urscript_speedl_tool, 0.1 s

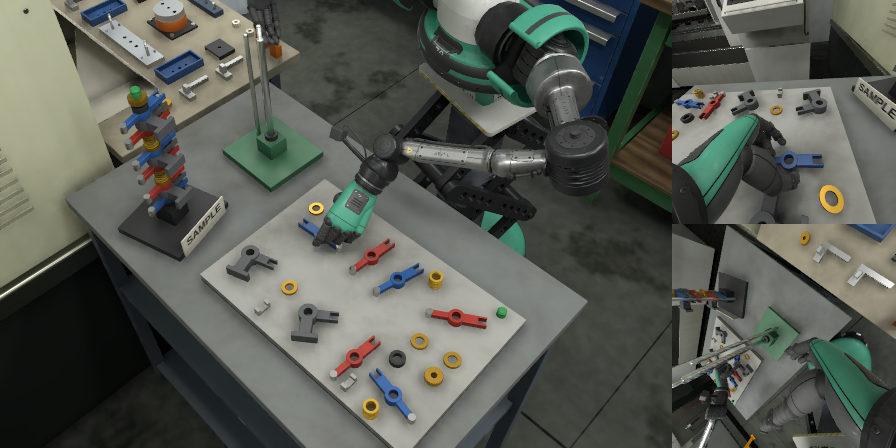R -140 833 1261, 51 17 -84, -42 90 -8, 96, tips 15 -12 123, 21 106 124, 4 106 125, -13 107 122, -28 104 102. L -36 1031 826, -43 88 18, 36 -1 93, 29, tips 15 -16 124, 15 -77 125, 7 -44 74, -10 -40 66, -21 -39 59. Base. Camera 1079, -1 77 63, 100 1 0

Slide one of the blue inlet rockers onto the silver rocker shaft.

speedl(in_tool([0.000, 0.000, 0.000, 0.00, 0.00, 0.00]), a=5) # right
rq_move(0) # right
set_thumb([0.000, 0.000, 0.000]) # right
set_index([0.000, 0.000, 0.000]) # right
set_middle([0.000, 0.000, 0.000]) # right
set_ring([0.000, 0.000, 0.000]) # right
set_little([0.000, 0.000, 0.000]) # right
speedl(in_tool([-0.015, -0.003, 0.029, 0.00, 0.00, 0.00]), a=5) # left
rq_move(177) # left
set_thumb([0.000, 0.000, 0.000]) # left
set_index([0.000, 0.000, 0.000]) # left
set_middle([0.000, 0.000, 0.000]) # left
set_ring([0.000, 0.000, 0.000]) # left
set_little([0.000, 0.000, 0.000]) # left
set_base([0.000, 0.000, 0.00])
